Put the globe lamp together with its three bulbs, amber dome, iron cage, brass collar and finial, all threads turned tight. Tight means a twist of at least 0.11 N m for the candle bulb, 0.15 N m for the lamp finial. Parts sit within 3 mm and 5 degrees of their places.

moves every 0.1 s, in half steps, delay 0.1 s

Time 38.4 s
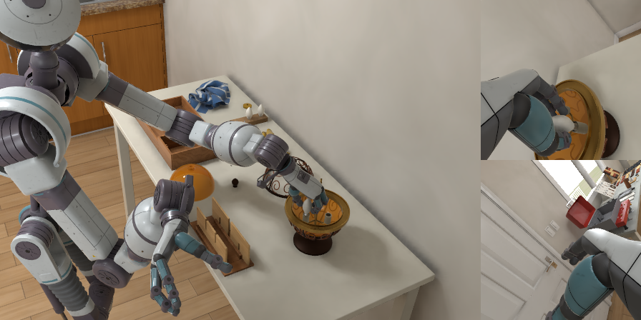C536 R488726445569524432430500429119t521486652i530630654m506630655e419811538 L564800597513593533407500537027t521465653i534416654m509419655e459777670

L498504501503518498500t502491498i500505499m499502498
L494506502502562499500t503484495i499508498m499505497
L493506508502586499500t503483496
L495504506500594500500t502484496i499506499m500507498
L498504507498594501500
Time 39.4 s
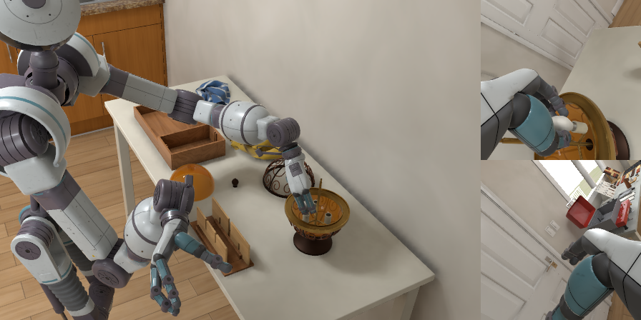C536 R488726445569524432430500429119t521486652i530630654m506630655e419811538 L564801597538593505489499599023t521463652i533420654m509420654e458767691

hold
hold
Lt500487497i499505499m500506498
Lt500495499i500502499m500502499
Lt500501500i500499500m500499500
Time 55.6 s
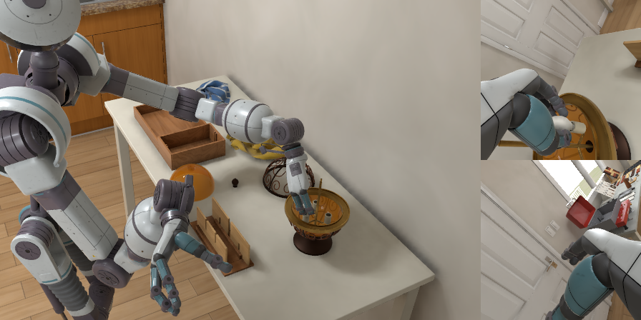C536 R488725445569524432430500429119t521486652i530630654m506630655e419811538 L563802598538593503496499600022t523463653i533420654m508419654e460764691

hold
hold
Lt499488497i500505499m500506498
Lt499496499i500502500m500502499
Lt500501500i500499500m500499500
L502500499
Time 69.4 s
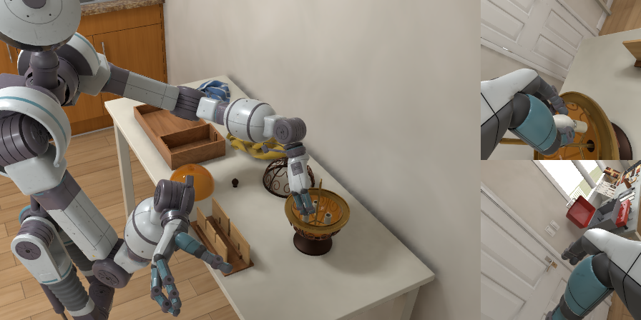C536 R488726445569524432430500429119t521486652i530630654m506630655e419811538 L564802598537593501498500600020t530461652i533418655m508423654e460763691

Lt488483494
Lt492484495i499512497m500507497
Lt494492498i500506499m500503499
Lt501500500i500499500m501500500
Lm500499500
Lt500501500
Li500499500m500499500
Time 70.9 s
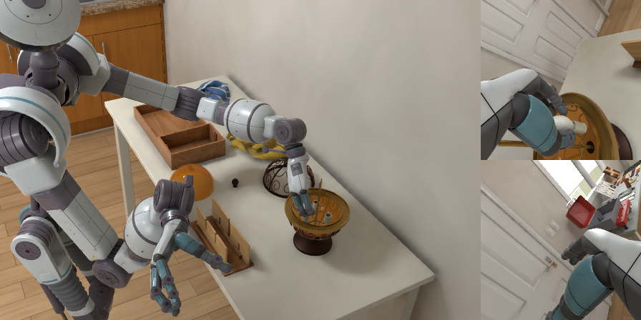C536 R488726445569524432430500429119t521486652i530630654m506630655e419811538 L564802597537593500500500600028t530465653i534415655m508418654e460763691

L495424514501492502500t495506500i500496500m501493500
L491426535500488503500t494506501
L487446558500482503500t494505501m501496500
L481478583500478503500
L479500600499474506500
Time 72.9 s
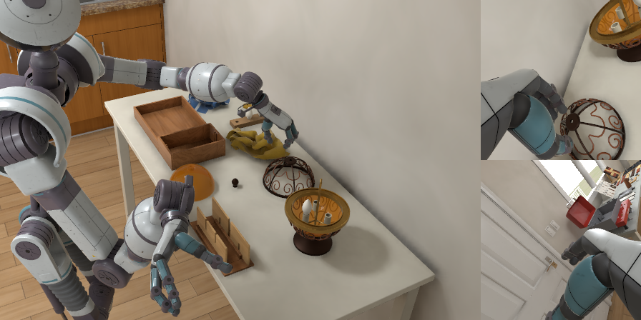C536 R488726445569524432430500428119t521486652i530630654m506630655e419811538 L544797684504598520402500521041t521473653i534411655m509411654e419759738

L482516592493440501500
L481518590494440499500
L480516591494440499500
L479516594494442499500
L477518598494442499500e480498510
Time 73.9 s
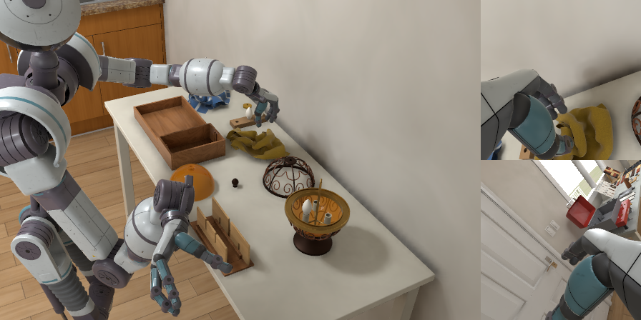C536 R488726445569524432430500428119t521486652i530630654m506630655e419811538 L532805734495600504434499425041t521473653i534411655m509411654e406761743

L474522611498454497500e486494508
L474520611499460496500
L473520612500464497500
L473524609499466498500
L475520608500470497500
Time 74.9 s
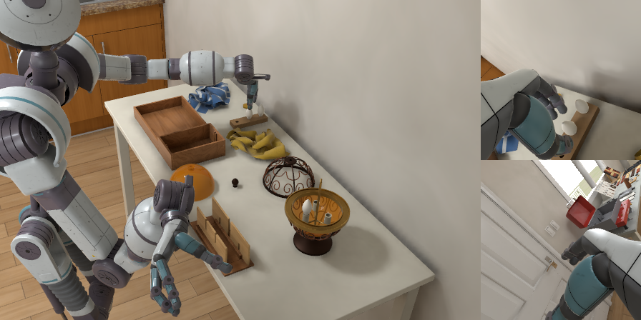C536 R488726445569524432430500429119t521486652i530630654m506630655e419811538 L519816786500600499489499401041t521473653i534411655m509411654e401759746

hold
L502502499
hold
hold
hold
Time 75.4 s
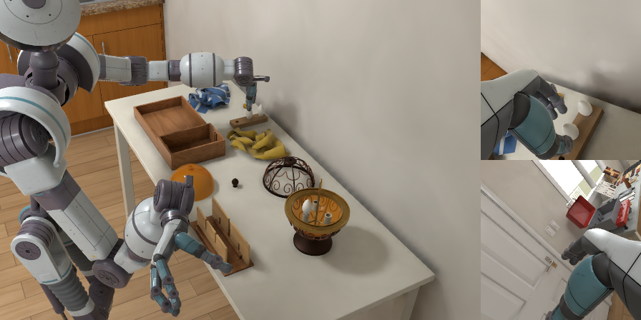C536 R488726445569524432430500429119t521486652i530630654m506630655e419811538 L518820790500600500491500400041t521473653i534411655m509411654e401760745

L498516501
L498530504500498500500
L498546504501498502500
L500550503t500497500i500502500m500501500
L500544500i500501500
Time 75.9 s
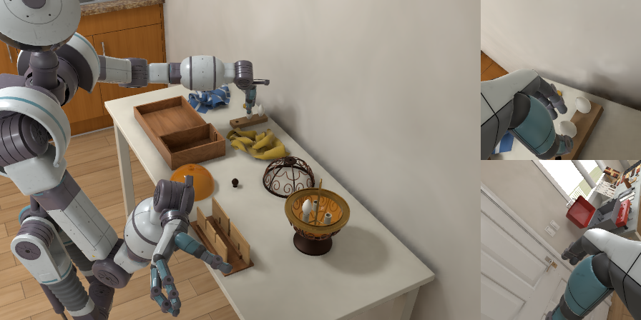C536 R488726445569524432430500429119t521486652i530630654m506630655e419811538 L518824791500600500492500400041t521473653i534411655m509411654e402762744

L499530498t500493499i500503500m500503500
L500514500t500499500m500502500
Li500501500
hold
Lt500499500i500502500m500501500
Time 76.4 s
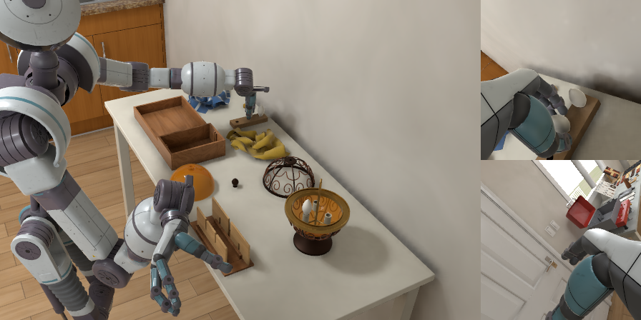C536 R488726445569524432430500429119t521486652i530630654m506630655e419811538 L518832791500600500492500400035t521469653i534414655m509414654e402764742

Lt500495500i500505500m500505500
Li500509500m500508500
Lt500495500i500505500m500505500
Lt500501500i500505500m500501500
Lt500495498i500501499m500500499
Lt501490498i499503499m500503499
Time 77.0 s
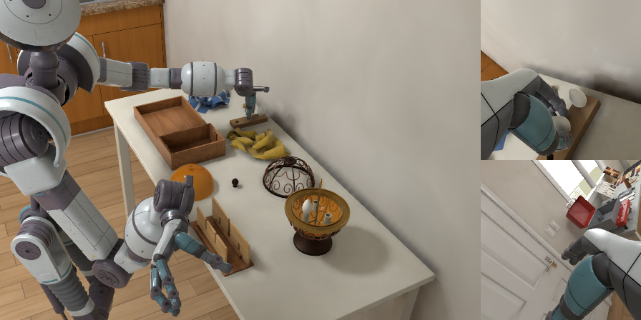C536 R488726445569524432430500429119t521486652i530630654m506630655e419811538 L518832791500600500492500400026t521466654i534421655m509419655e402764742

Lt501490498m500503499
hold
Li500504499m500504499
hold
hold
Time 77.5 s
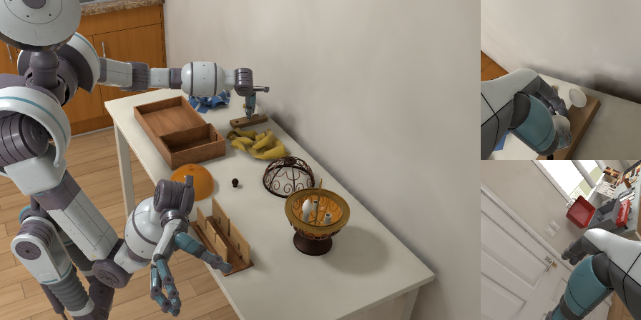C536 R488726445569524432430500429119t521486652i530630654m506630655e419811538 L518832791500600500492500400024t521464653i533420655m509419654e402764742

L502482499
L502464496
L509438488
L515428473500502500500t501492498i499505499m500505498e507476512
L533430452t501491498
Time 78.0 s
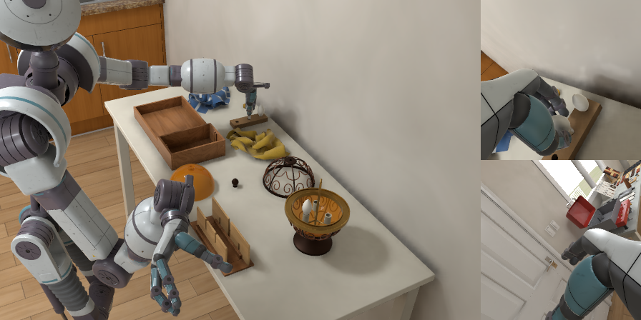C536 R488725445569524432430500429119t521486652i530630654m506630655e419811538 L519825790500600500492500400024t521464653i534420655m509419654e402763743

L547442431500504500500t501490497
L558462415498504501500t501489497i499505498m499505498
L564468410498504501500
L565474407498504501500
L563474406500504500500
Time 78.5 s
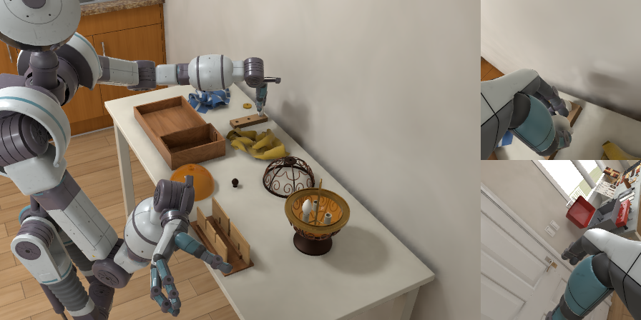C536 R488726445569524432430500429119t521486652i530630654m506630655e419811538 L531812772500600500489500401023t522464653i534421654m509420654e412762739

L562472407500504500500e562506460
L563472408500506500500e564502458
L563474408500506500500e566500454
L565476407500506500500e565500450
L565474407500506500500e566498449
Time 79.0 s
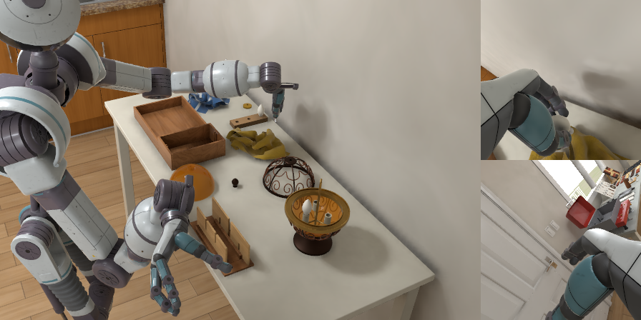C536 R488726445569524432430500429119t521486652i530630654m506630655e419811538 L547805748500600500485500401023t522464653i534421654m508420654e428764728

L562474407500508500500
L562476407500508500500
L563472408500508500500
L565472407500508500500
L561474405500508500500
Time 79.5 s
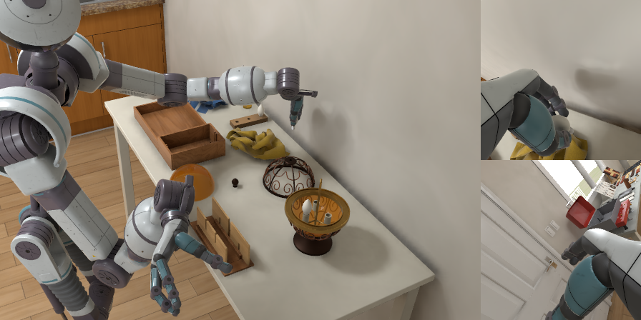C536 R488726445569524432430500429119t521486652i530630654m506630655e419811538 L562799727500600500479500402023t522464653i534421654m508420654e445763714

L555474402500510500500e556482442
L549472399499510498500e548480445
L536474396499508498500e541486445
L524474393500508500500e535494448
L513476389500510500500e529500452
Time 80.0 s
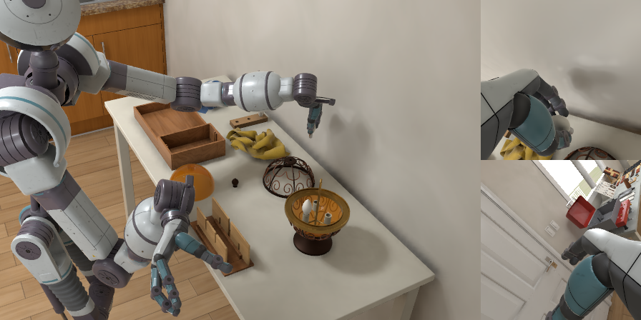C536 R488726445569524432430500429119t521486652i530630654m506630655e419811538 L577792702500600500472500404023t522464653i534421654m508420654e459759699

L507474388500510500500e525500453
L504470388499510498500e523496452
L503472389500508500500e525494448
L503476389500508500500
L502476388500508500500
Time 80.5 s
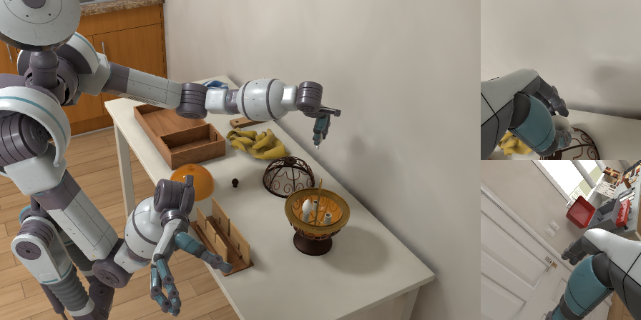C536 R488725445569524432430500429119t521486652i530630654m506630655e419811538 L580784670500600500463501407023t522464653i534421654m508420654e466758686

L503474386498508501500
L504472388498506501500
L504472388500506500500e528480435
L502474388500506500500e525478435
L503474389500506500500e525478430
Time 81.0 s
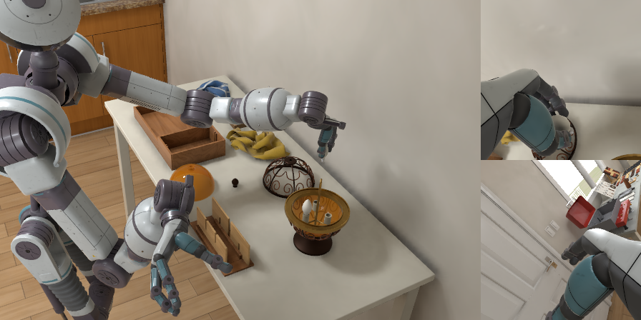C536 R488726445569524432430500429119t521486652i530630654m506630655e419811538 L581778641500600500458500409023t522464653i534421654m508420654e472756670

L503474389498506501500e523476424
L502476388e520474421
L503476389500504500500e519472420
L503486396500504500500e514476423
L502504408500504500500e507484431
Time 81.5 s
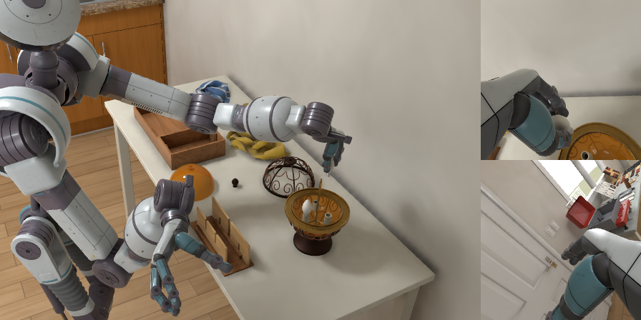C536 R488725445569524432430500429119t521486652i530630654m506630655e419811538 L582771612500600500454500411023t522464653i534421654m508420654e478749650

L502534430
L503560455500504500500
L501584479
L499586493499502498500
L500568500
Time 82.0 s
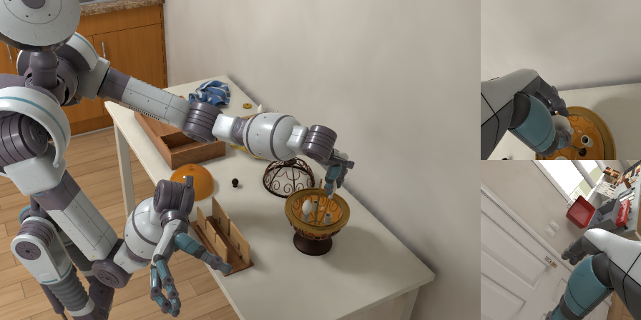C536 R488726445569525432430500429119t521486652i530630654m506630655e419811538 L582781596499600501451500413023t522464653i534421654m508420654e477750637

L500546503
L501520502
L500508500
hold
hold
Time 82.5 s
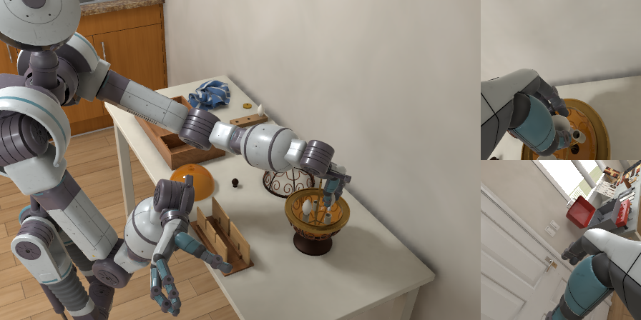C536 R488725445569524432430500429119t521486652i530630654m506630655e419811538 L582792596500600500451500413023t522464653i534421654m508420654e475755637

L500510497498500501500
L502518496
L502522496500500503500
L502516499
L502514499
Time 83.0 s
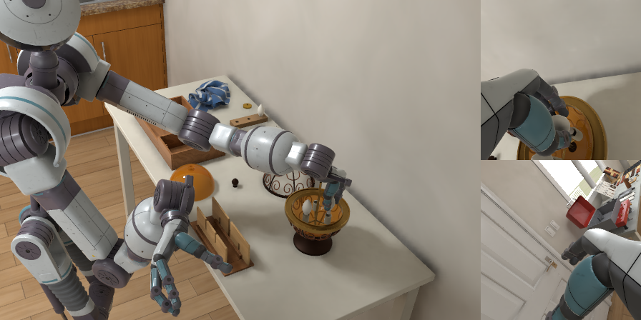C536 R488726445569524432430500429119t521486652i530630654m506630655e419811538 L583795596499600500451499413023t522464653i534421654m508420654e475756636

L499516498
L499520498
L500518500500508500500e498508514
L501510502499540498500e492522555
L501502502499574498500t500490498i499506499e484536593
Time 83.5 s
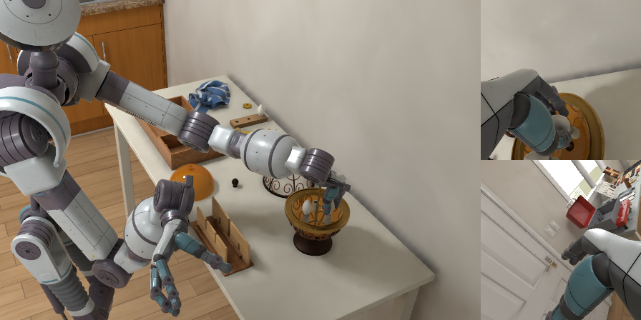C536 R488726445569524432430500429119t521486652i530630654m506630655e419811538 L583799596498600500447499415023t521464653i534420654m508420654e474757636

L500500503499594498500
L500500503499600498500
L501498502499600498500
L500498500499594498500e487502588
L500496500497560500500
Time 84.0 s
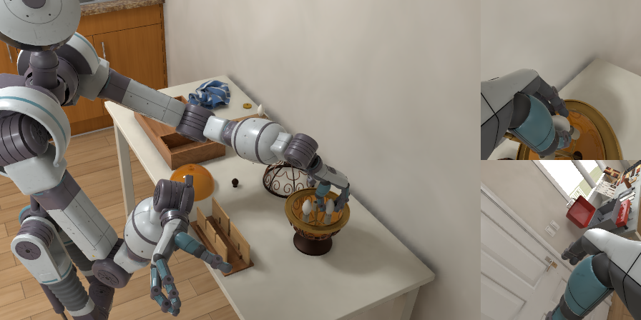C536 R488726445569524432430500429119t521486652i530630654m506630655e419811538 L582800596498600502402499481023t521464653i534421654m508420654e469764660

L501496502497524500500
hold
hold
Lt500492498i499504499m501504499
Lt500497500i500501500m500501500
Lt500501500i500499500m500499500
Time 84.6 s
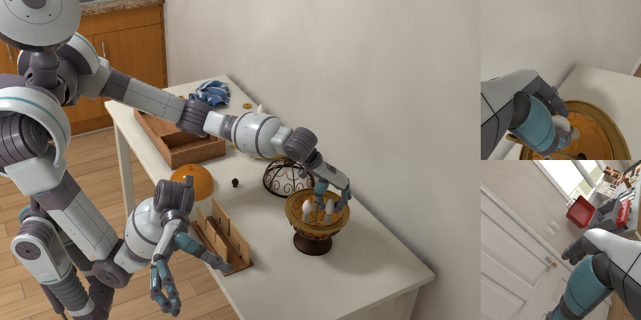C536 R488726445569524432430500429119t521486652i530630654m506630655e419811538 L582800596498600501400498500023t521464653i534421655m508420654e469764667

hold
Li500499500
Lt500500499i500499500m500499500
L500502500t500502500i500497500m500497500
Lt500502500
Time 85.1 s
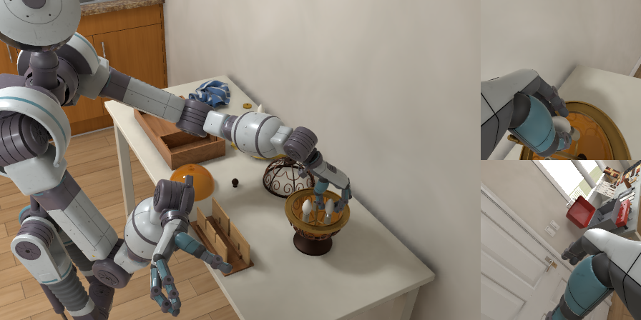C536 R488726445569524432430500429119t521486652i530630654m506630655e419811538 L583799596499600501400499500027t521467653i534419655m508418654e469763667

Lm500499500
Li500498500
L500500500502494499500i500499500
L500500497510460503500
L501502494519422505500
L501500489523404507500
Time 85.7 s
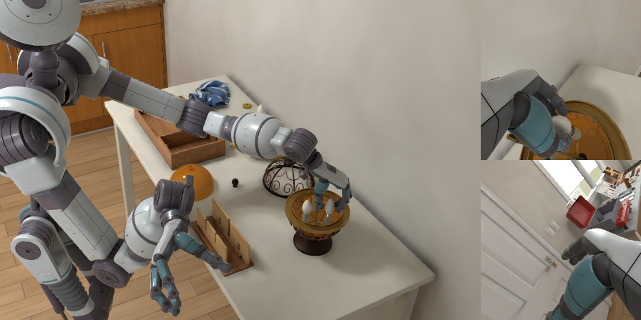C536 R488725445569524432430500429119t521486652i530630654m506630655e419811538 L583800596498600503401498489031t521468653i534416655m508416654e469763664

L504502492522404508500t501498500i500501500m501500500
L504500495516410508500t501495500i500505500m501504500e534424368
L502500496509418505500e534406390
L500498500504428502500t500499500i500501500m500501500e528400405
L498498501503452500500t500496499i499501499m499503499
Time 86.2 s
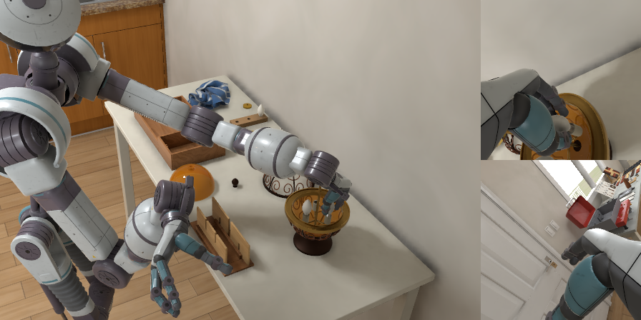C536 R488726445569525432430500429119t521486652i530630654m506630655e420811538 L583800595486599510434499425027t522465653i534419655m509417655e478748633

L500496500502482499500t501489497i499504498m499505497e507464477
L499500498502522499500t501484496i499507498m499507497e508502549
L497500500502556499500t501489496
L496502501500574500500t501490498e497538621
L497502500497588500500t501489497i499508498m500508498
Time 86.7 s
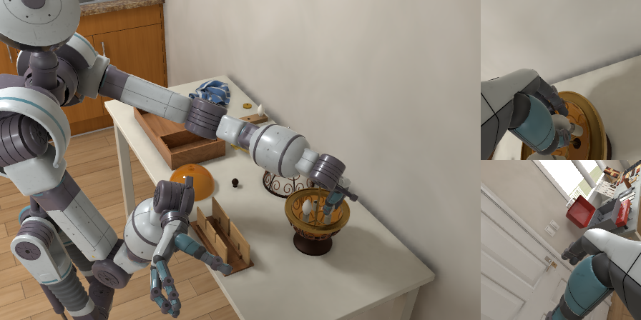C536 R488726445569525432430500429119t521486652i530630654m506630655e419811538 L583800595485598510447501415023t522462653i534419654m508417654e480742634

L496502501497604500500t501486496
L494500499497618500500t501485496
L494500502499620498500t501486496
L497498502499588498500t501494499i500503499m500503499
L498498501497542500500t500501500i499500500m500500499
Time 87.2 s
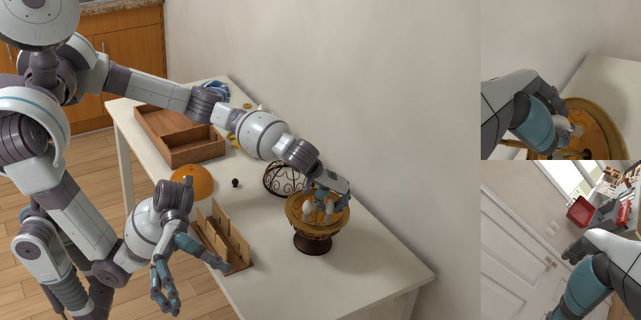C536 R488726445569524432430500428119t521486652i530630654m506630655e419811538 L582800596500598519400500498022t521462652i534421654m508419654e476749668

L502498499i499500500m500499500
Lt499501500i500499500
Lt500501500m500499500
L501500502500498500500t500501500i500498500m500499500
L503500500498466501500i500499500
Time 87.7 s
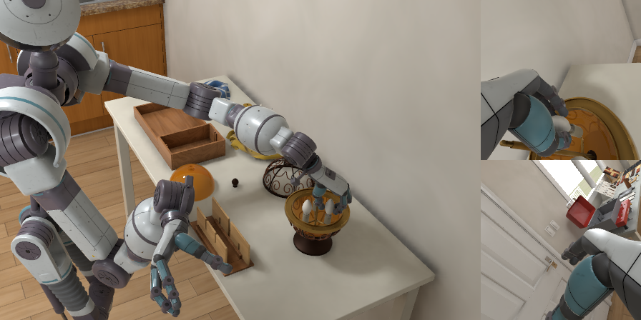C536 R488726445569524432430500429119t521486652i530630654m506630655e419811538 L582800596503598518401500516026t521465653i534419654m508417654e474749673

L504498499498420501500e519498423
L505498494500388500500
L505498494503380500500i500499500m501500500
L505498496504392502500m501504500e522466354
L503498500504410502500t500501500m501505500
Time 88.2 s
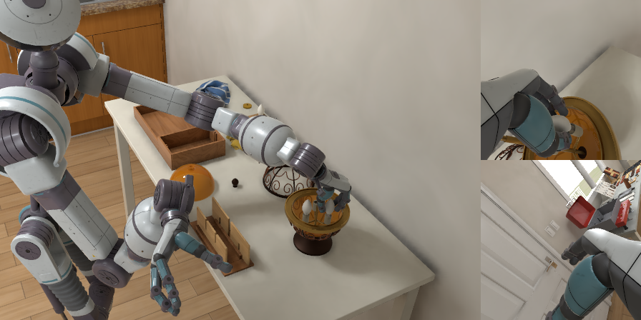C536 R488726445569524432430500429119t521486652i530630654m506630655e419811538 L583800596493599515408499460028t521466653i534418654m508416654e478749652

L501500502504422502500t500499500m500501499e513438379
L497500500503440500500t501492498i500504499m499503498e510434401
L499496498504468499500t501486496i499507498m499505497
L500498497502504499500t501484496i499508498m499508497e506482508
L499502498502540499500t501489498i499506499m500507498e510504578
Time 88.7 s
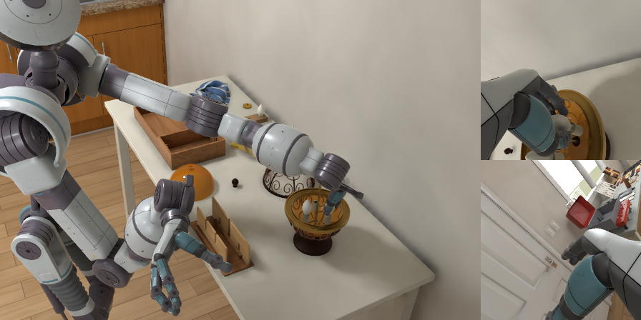C536 R488725445569524432430500429119t521486652i530630654m506630655e419811538 L583799596484598507457499410024t521463652i534419654m509417654e481736627

L497502500502564499500t501489498i499507499m500508498
L496502501500580500500t502488497m500508497
L497502500498598501500
L496502501497614500500i499506498
L496500501497620500500
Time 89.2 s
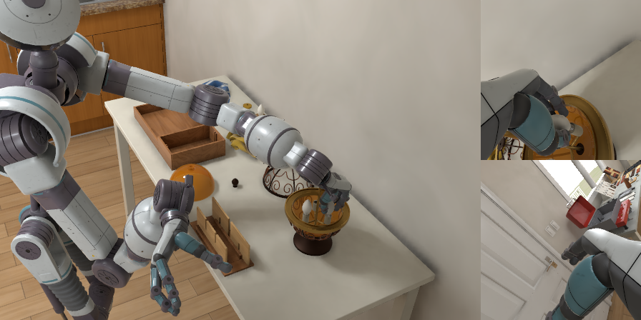C536 R488726445569524432430500429119t521486652i530630654m506630655e419811538 L583800596490598516415500447022t521462652i533420654m508418654e481740653

L496500501497608500500t501491498i499504499m500505498
L498500501496564498500t500498500i500501500m500501500e485498569
L499498498496524498500t500501500i500499500m500499500
hold
L500500497i500499500m500499500
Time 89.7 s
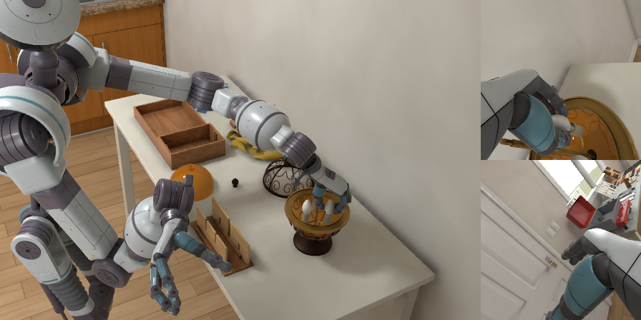C536 R488725446569524432430500429119t521486652i530630654m506630655e419811538 L582800596503598518401500515024t521463653i534419654m508418654e477741676

Lt500500499i500499500m500499500
L501500502500486500500
L503498500501444502500i500499500
L505498496500402503500t500499500
L507498492501382502500m500501500e525494362
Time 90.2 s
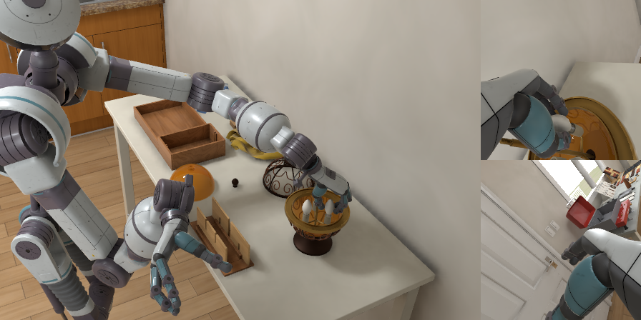C536 R488725446569524432430500429119t521486652i530630654m506630655e419811538 L582800596500598517400500500028t521465652i534417654m508416654e478741672

L505500496503384500500t501503501i500501500m501502500e522482352
L504498499506402501500i500503500m501505500
L502498503504418502500m501500500
L498502501504428502500i500500501m500501500e505456375
L497502500503452500500t500494499i500500499m500503498
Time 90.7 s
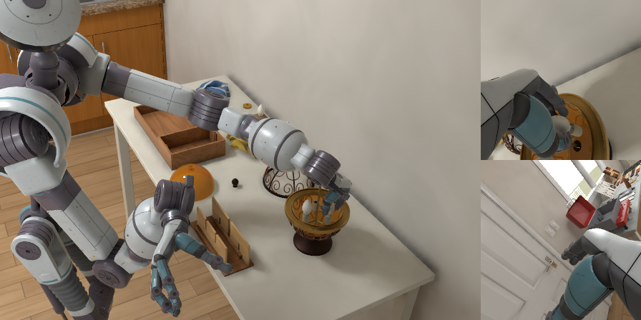C536 R488726445569524432430500429119t521486652i530630654m506630655e419811538 L583800595486599511434499425029t521467653i534419654m509417655e482738638

L500496497503484498500t501488498i499504499m499507498e504472469
L500498500502524499500t501483496i499508498m499509497
L497496500502556499500e507504598
L494500499500572500500t501487496i499508498m500510496
L496500498499588498500
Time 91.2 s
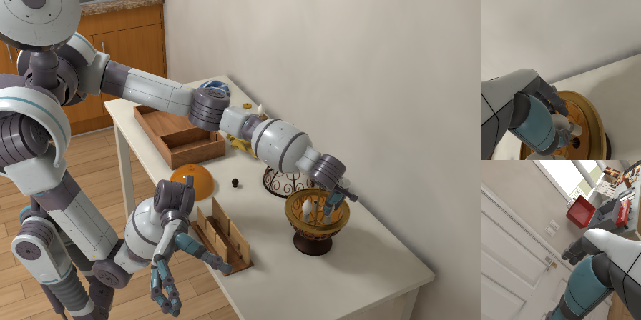C536 R488726445569524432430500429119t521486652i530630654m506630655e419811538 L583800596485598509447500415022t522461652i534419654m508418655e483734637

L496500498499606498500
L494498499499618498500
L496498501497620500500t501488497m500508497
L497496500497588500500t501495499i500503499m500504499
L500496500497542500500t500500499i500499500m500499500
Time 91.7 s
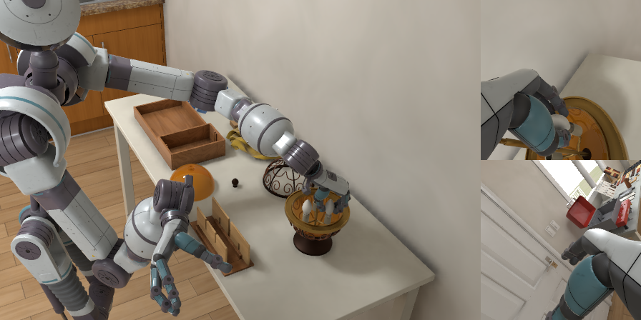C536 R488725445569524432430500428119t521486652i530630654m506630655e419811538 L582801596499598519400500497022t521462652i534420654m509418654e480736671

Lt499501500
Li500499500m500499500
L499498498t500499500i500499500m500499500
L498500501500498500500
L501500502500466500500i500499500e508496471
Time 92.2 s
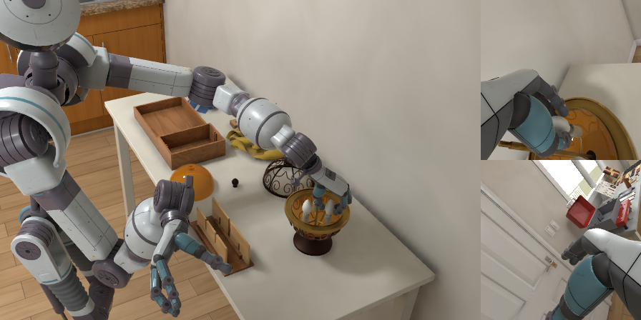C536 R488726445569524432430500429119t521486652i530630654m506630655e419811538 L582800595503598518401500516027t521465652i534419654m509417655e478736676

L504500499498420501500
L506496495500390500500
L506498495501380502500t500502501m500501500e522496352
L505498496504392502500i500499501m500505500e516486351
L503498500504410502500t500498500i499501500m500503499
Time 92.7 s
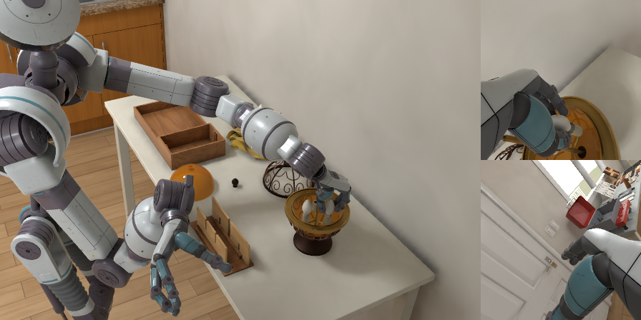C536 R488726445569525432430500429119t521486652i530630654m506630655e419811538 L583800596491599514413499451027t521465652i534418654m509416655e482737656

L500504500504422502500t501490498i499504499m500505498e503474366
L497502500504440502500t502484496i499508498m500508496e500462386
L499498498504468499500t502485496
L499498498503502498500t501486496i499509498m500509497e502488503
L499498498502540499500e508504572
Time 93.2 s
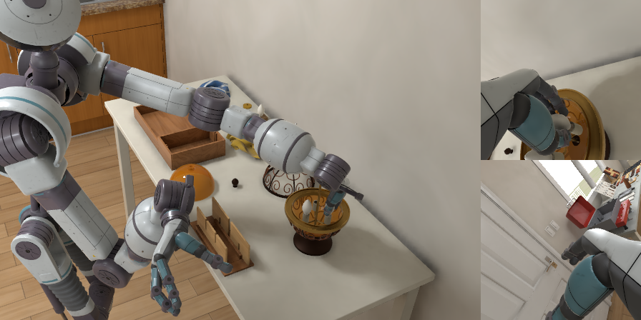C536 R488726445569524432430500429119t521486652i530630654m506630655e419811538 L583800596484598507456499410023t522461652i534419654m509418654e483731629

L497500500500566500500
L497500500499580498500
L496500498499596498500e495500640
L496500498497612500500
L494498499497620500500e480490641
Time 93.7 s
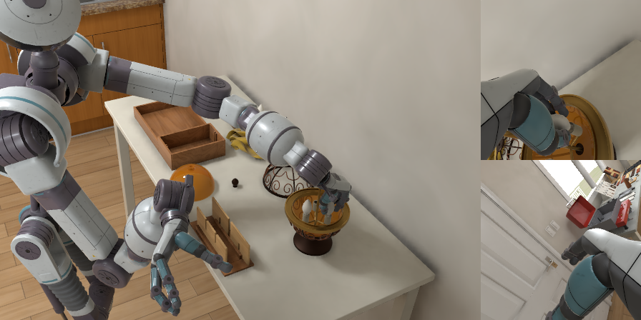C536 R488725445569524432430500429119t521486652i530630654m506630655e419811538 L583801596490598515420501440022t521462652i534420654m509418654e484732655

L494498499497606500500
L497496500497564500500
hold
hold
hold
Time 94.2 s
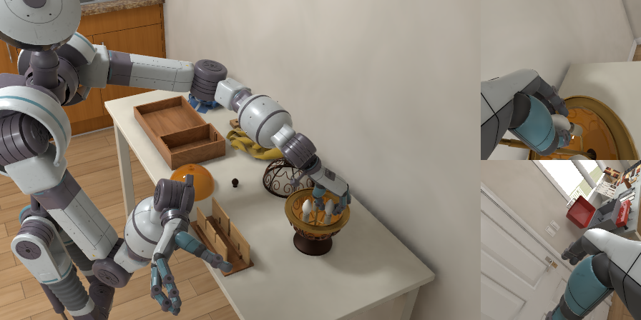C536 R488725446569524432430500429119t521486652i530630654m506630655e419811538 L582801596503598518401500516022t521462652i534420654m509419654e480731677

Lt501491498i499504499m500506498
Lt500498500i500501500m500501500
Lt500501500i500499500m500499500
hold
Lt500500499i500499500m500499500
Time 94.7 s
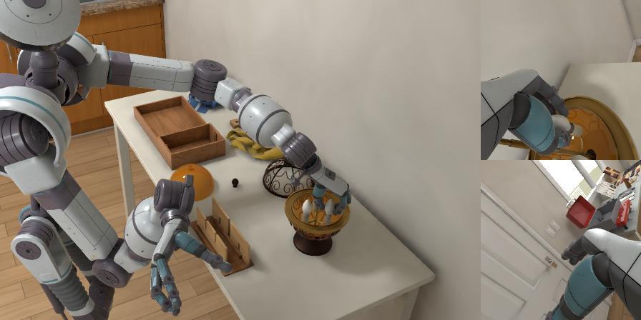C536 R488725445569524432430500429119t521486652i530630654m506630655e419811538 L582801596502598518401500516024t521463653i534419655m509418655e480731677

Lt501500500i500498500
Lt501501500m500499499
hold
L500500500500486500500m500499499
L503498500500444500500e514500449
L504498499501404502500
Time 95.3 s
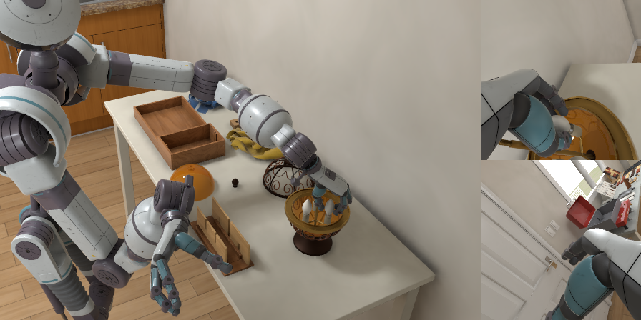C536 R488726445569524432430500429119t521486652i530630654m506630655e419811538 L582800596502598518401500515028t521465653i534417654m509415654e480731676

L508496497501382502500t500501500m500501500
L506498498503384500500t500499500i500502500e516500351
L504500499504400502500t500497500i500505500m500504500
L503498500504418502500
L501500502504428502500t500500501i499500500m500501500
